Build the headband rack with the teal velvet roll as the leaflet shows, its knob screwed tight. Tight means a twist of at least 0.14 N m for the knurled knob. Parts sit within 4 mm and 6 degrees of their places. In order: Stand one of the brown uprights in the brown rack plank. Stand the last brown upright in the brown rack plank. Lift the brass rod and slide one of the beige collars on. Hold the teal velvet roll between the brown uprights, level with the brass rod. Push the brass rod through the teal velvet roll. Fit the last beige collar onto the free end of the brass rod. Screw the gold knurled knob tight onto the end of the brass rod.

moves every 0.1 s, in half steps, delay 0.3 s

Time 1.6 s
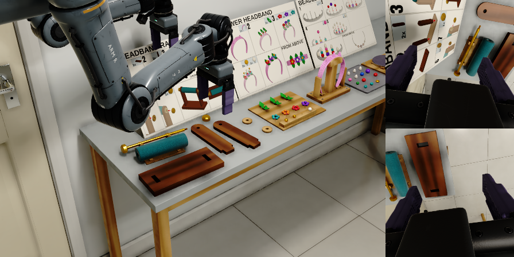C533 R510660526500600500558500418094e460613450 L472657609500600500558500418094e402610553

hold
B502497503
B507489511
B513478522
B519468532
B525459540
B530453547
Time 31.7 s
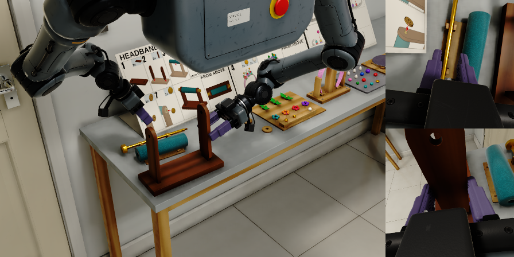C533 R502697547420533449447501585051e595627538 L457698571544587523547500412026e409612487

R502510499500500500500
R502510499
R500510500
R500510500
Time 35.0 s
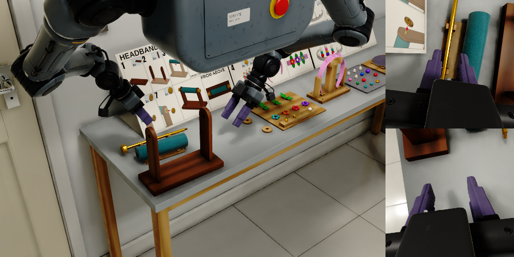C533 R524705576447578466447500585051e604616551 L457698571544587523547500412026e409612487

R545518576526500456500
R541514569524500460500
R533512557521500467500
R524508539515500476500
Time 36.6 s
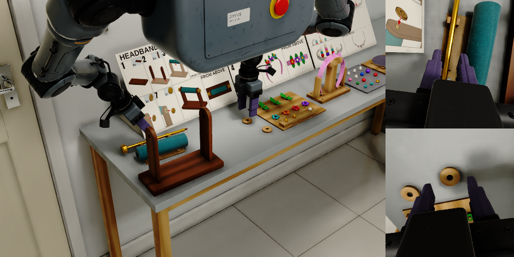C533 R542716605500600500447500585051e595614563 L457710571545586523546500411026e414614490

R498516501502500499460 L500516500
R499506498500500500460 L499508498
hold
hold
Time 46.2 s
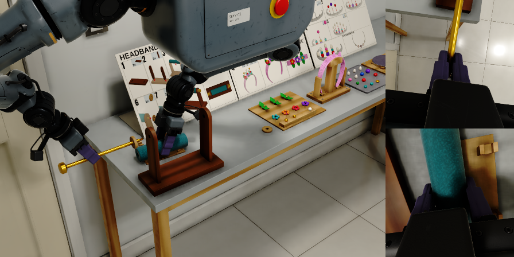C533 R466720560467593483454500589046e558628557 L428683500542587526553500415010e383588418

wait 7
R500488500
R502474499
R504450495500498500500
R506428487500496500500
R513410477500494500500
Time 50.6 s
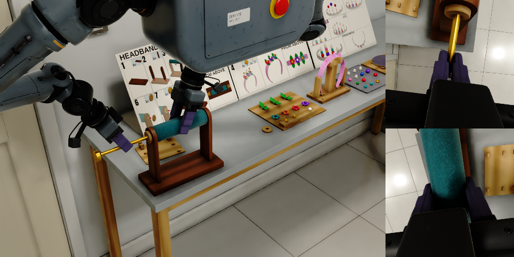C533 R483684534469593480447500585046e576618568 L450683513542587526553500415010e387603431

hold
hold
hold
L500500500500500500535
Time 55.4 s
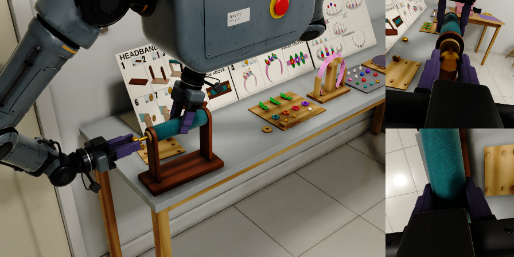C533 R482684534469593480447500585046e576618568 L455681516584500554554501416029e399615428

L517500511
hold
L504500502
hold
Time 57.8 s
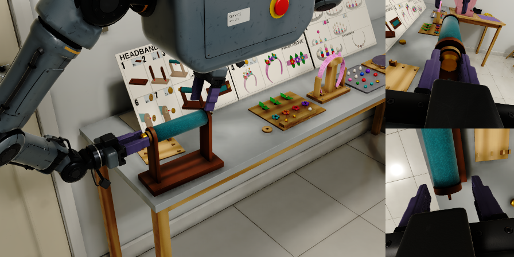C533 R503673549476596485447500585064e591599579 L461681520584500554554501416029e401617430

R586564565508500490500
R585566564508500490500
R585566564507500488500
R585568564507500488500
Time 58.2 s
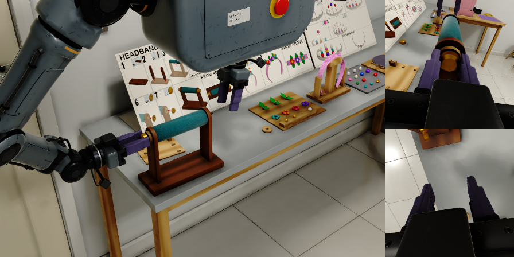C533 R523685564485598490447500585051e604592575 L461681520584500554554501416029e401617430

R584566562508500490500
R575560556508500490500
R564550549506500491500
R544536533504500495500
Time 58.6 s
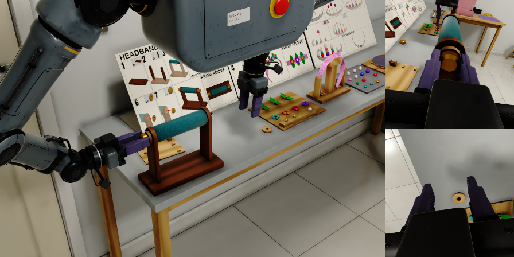C533 R542699579493600495447500585051e609590573 L460681520584500554554501416029e401617430

R528522520502500496500
R514510510
R502502503502500499500
hold
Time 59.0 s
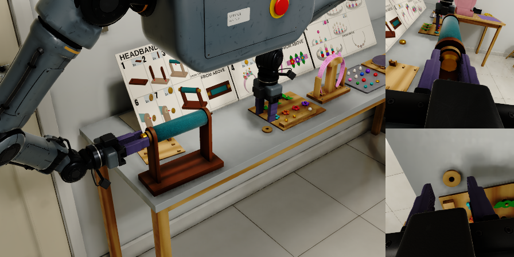C533 R556711589499600499446500584051e610591571 L460681520584500554554501416029e401617430

hold
R500510500
R501522502
R502540499e484518501
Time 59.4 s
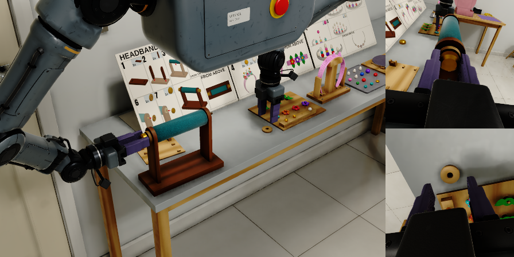C533 R557712590500600500446500584051e609591571 L461681520584500554554501416029e401617430

R500550500
R498544501
R500530500500500500460
R502514499502500499460
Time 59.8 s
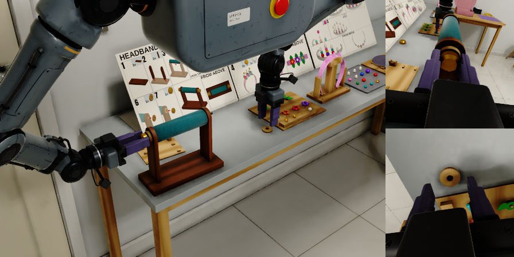C533 R558717590500600500446500584051e607594571 L461681520584500554554501416029e401617430

R500506500502502499460
R500502500
R500500500500500500460
R500500500500500500465
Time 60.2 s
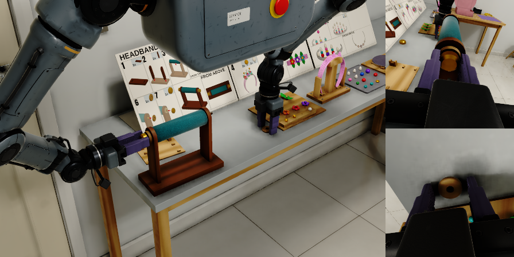C533 R558724590500600500446500584051e604598571 L461681520584500554554501416029e401617430

hold
R500500500
hold
hold
hold
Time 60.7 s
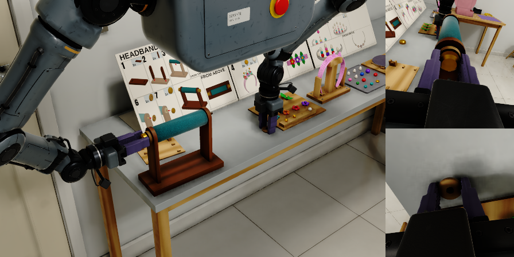C533 R557724590500600500447500585035e604598571 L461681520584500554554501416029e401617430

R500488500499500503500
R498474497498500504500
R487462487492500513500
R470458477483500525500
R461458466477500537500
R452460460474500544500
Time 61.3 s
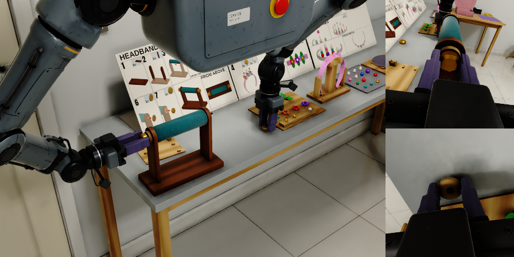C533 R557720590498600499447500585035e605596571 L461681520584500554554501416029e401617430

R450460457470498546500
R448458458470498546500
R451456458472500548500
R451456458472500548500
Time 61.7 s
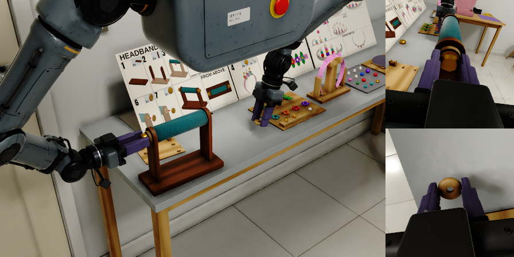C533 R548711582471594482447500585035e611591570 L461681520584500554554501416029e401617430

R452456460470500549500
R452454460469500547500
R454452459470500546500
R455452460472500545500
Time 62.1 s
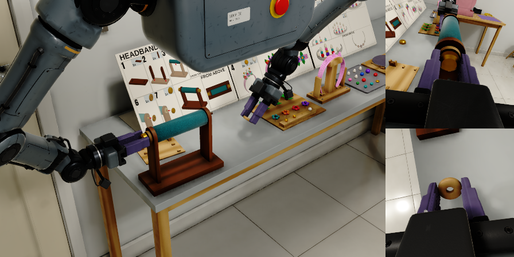C533 R537702573441572463446500584035e613590568 L461681520584500554554501416029e401617430

R457452461470500546500
R457452464472500545500
R462458468476500540500
R470464472480500535500
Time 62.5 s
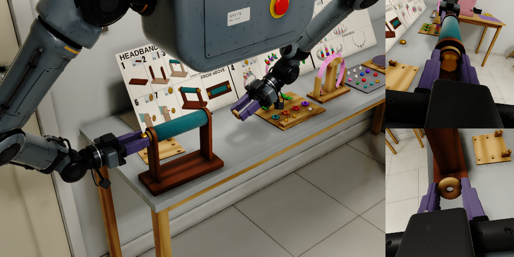C533 R527691564422538450446500584035e611595566 L461681520584500554554501416029e401617430

R480474480483500525500
R488484489488500515500
R495492496496500508500
hold
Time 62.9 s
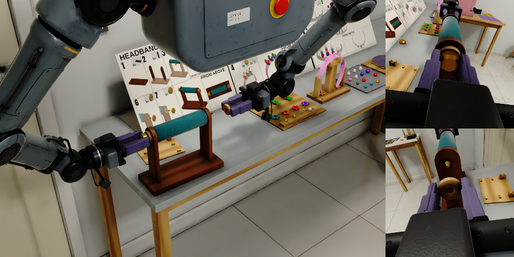C533 R519682557416506447446500584035e607603564 L461681520584500554554501416029e401617430

hold
hold
R488500493
R478500485
R466500477
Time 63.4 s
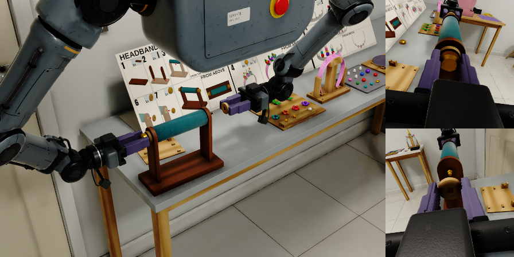C533 R518681556416500446446500584035e605605564 L461681520584500554554501416029e401617430

R460500472
R465500475
R473500484
R481500489502500499500
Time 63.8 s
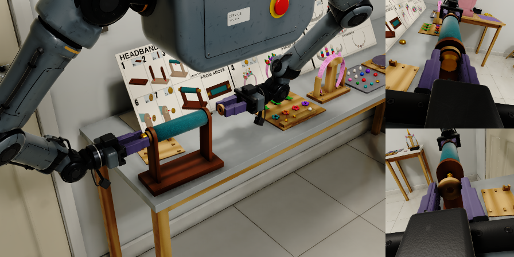C533 R514681554416500446446500584035e604607562 L461681520584500554554501416029e401617430

R486500490
R487500492
R487500492
hold
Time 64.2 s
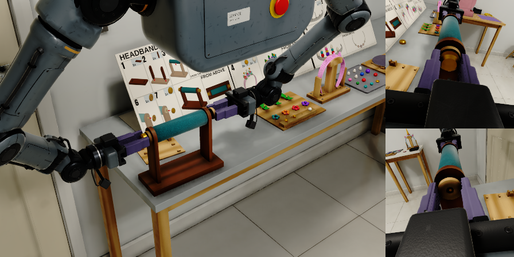C533 R507681549416500446446499584035e603609561 L461681520584500554554501416029e401617430

hold
hold
R500500500500500500515 L500500500500500500510
L500500500500500500509
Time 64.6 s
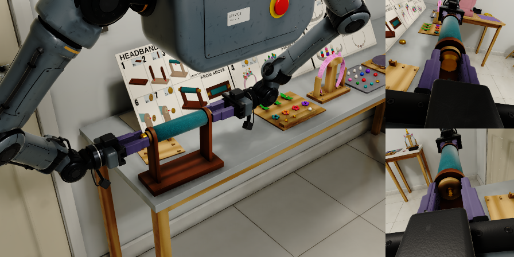C533 R505681548416500446446499584035e603610560 L460681520584500554554501416029e401617430

hold
hold
hold
hold
hold
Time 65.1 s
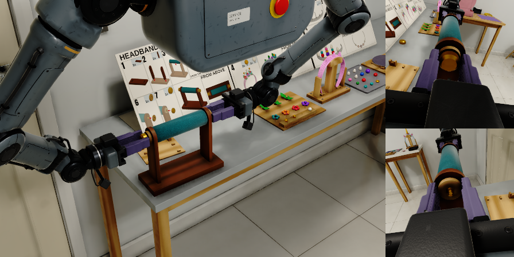C533 R505681548416501446446499584043e603610560 L461681520584500554554501416039e401617430

hold
R512500507 L500500500492500496500
R524502518499502498500 L500500500482500488500
R531508537497508488500 L500502500471500481500
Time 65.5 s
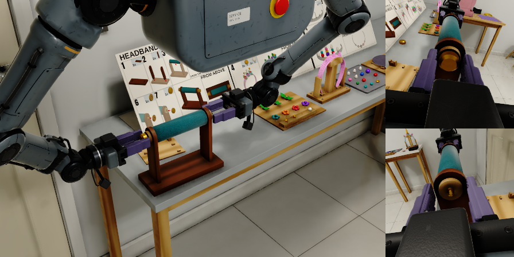C533 R505681548416500446446499584050e603610560 L461681520584500554554501416038e401617430

R528516553495516477500 L502502499460500476500
R513524559492526467500e534480487 L502500499451500470500
R495530558491532458500e534484482 L500500500444500463500
R485530558489534454500 L500500500440500460500
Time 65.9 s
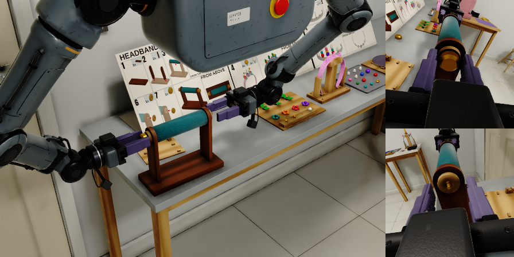C533 R509682552414503449449502586050e605608560 L460681520584500554553485417038e402618430

R486530559489534454495 L501500502439500461500
R490532557489532454500 L500500500439500461500
R490532557491532453500 L500500500437500460500
R491532556491534453500 L500500500437502460500
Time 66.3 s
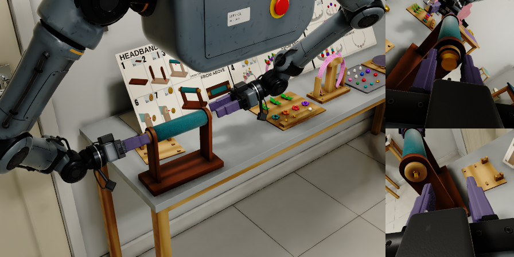C533 R509688565409526467472521594050e611605557 L461681520584500554543440432038e405620429

R493530555489534454500 L500500500439502461500e508508504
R493530555490534456500 L500500500439500461500
R493530555491532453500 L500500500439500461500
R495530554491532453500 L500502500437500460500
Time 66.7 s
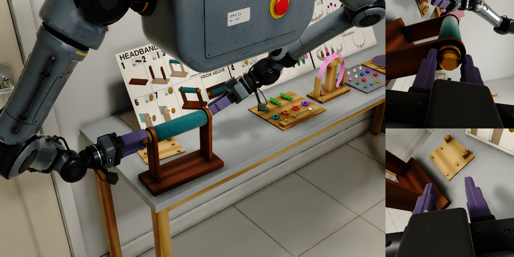C533 R507695577418555486505532595045e612604557 L461681520585500553519407470038e408623429

R496528555491532453500 L499500503439500461500
R498528552491532453500 L500500500439500461500
R498528552489532454500 L500500500441500462500
R500528550489534454500 L500500500448500465500
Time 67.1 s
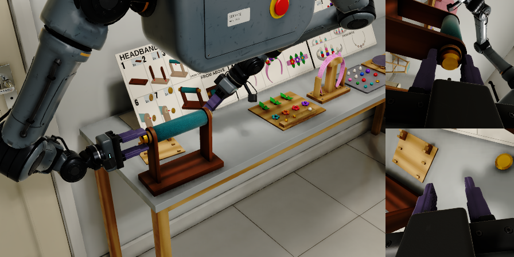C533 R506701589439579499539532586045e606608560 L461681520585500553490402516038e411625429

R497524550491532453500 L500500500455500472500
R497520543491528458500 L500500500468500480500
R499518534491524465500 L500500500480500487500
R502514525492518474500 L501500502488500493500
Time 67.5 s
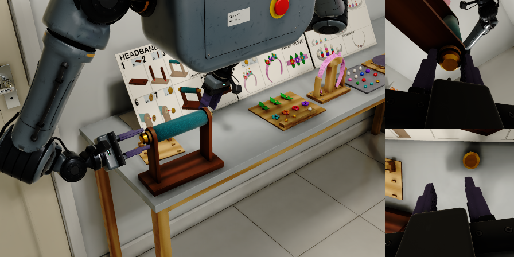C533 R505707601470595503568519570045e589614567 L461681520585499553465425555038e415627430

R501508516495512482500
R500504507
hold
hold
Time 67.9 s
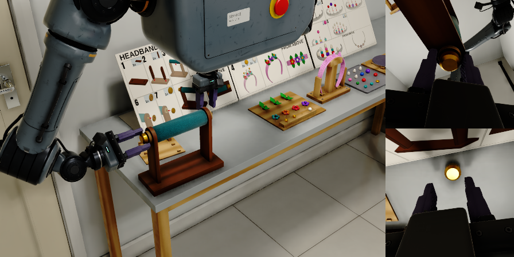C533 R505711609495600500583504556045e568615572 L461681520584500553457440568038e416628430

hold
R500510500
R501524502502500499500
R502542499
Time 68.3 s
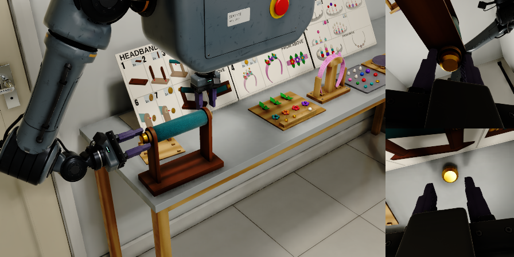C533 R505711610500600500584501554045e564615573 L461681520585500553457440568038e416628430

R500552500
R499544498
R500528500500500500460
R501514502500500500460 L500500500
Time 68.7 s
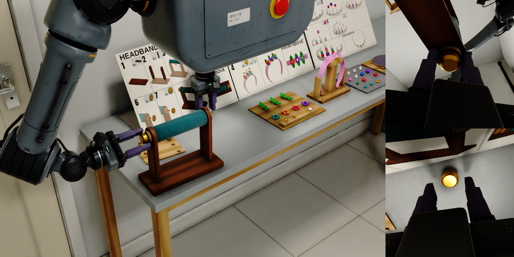C533 R505717610500600500584500554045e562616572 L461681520585500553457440568038e416628430

R498506501500500500460
hold
R500500500500500500471
hold
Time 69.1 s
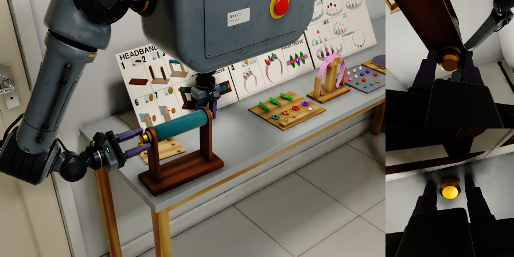C533 R505724610500600500585500553044e558617571 L461681520585500553457440568038e416628430

hold
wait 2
R500486500
R501474497501498504500
R503466486503490515500
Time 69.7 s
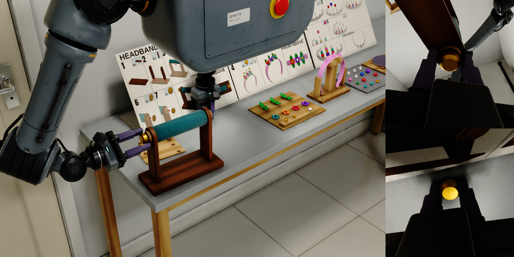C533 R505724610500600500584500553029e558617571 L461681520585500553457440568038e416628430

R506462472506480527500
R508464461508474538500e620486483
R506468455510470544500
R504468452511466546500
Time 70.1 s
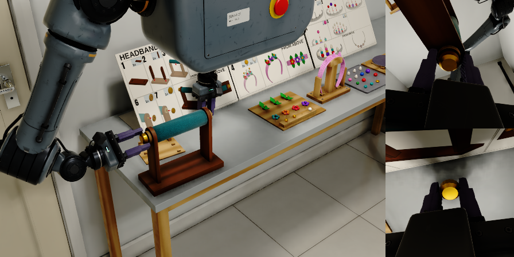C533 R505718608493600501581505558029e566617571 L461681520585500553457440568038e416628430

R504468452509466547500
R504466452509468547500
R507466452509468547500
R507464452512466547500
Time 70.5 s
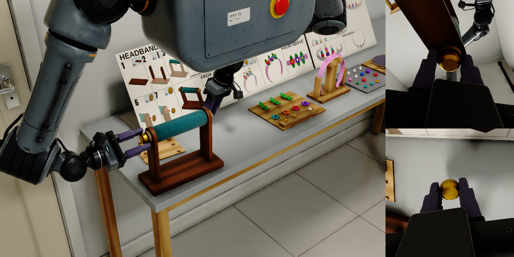C533 R507711598462592503561523576029e591613566 L461681520585500553457440568038e416628430

R509464451512466547500
R509464448509468547500
R510464450509468547500
R512464449511468546500
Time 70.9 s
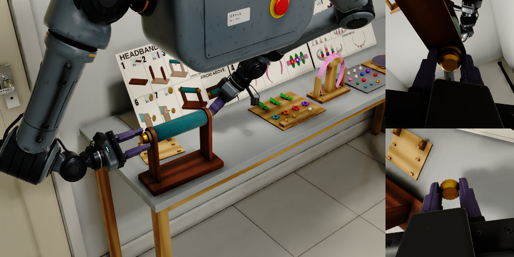C533 R508703587433574496530532590029e606607560 L461681520585500553457440568038e416628430

R512462449511468546500
R514462448509468547500
R515464447508468545500
R515464447510468544500
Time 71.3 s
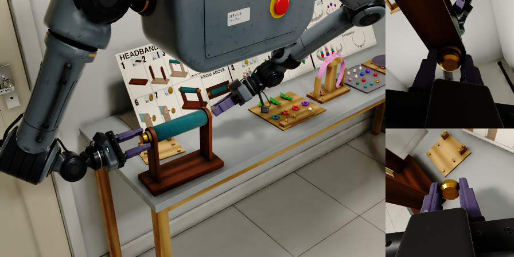C533 R511695576414548482496530595029e612604557 L461681520585500553457440568038e416628430

R515462447510468544500
R515466454509470539500
R513472462508476533500
R510480472504482524500
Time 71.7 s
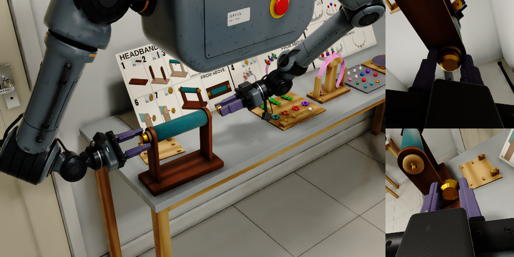C533 R514687564409520462465516592029e611604558 L461681520585500553457440568038e416628430

R507488478503486515500
R503494491501492509500
R501498497
hold
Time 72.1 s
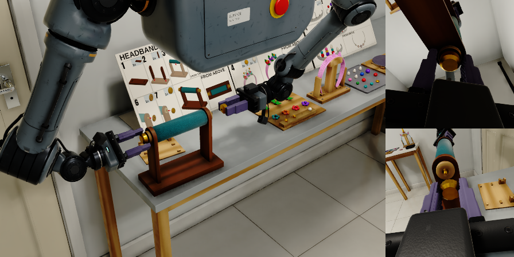C533 R517682556414502448448502586029e606605562 L461681520585500553457440568038e416628430

hold
R491500494 L500498500500500500462
R480500487
R470500479
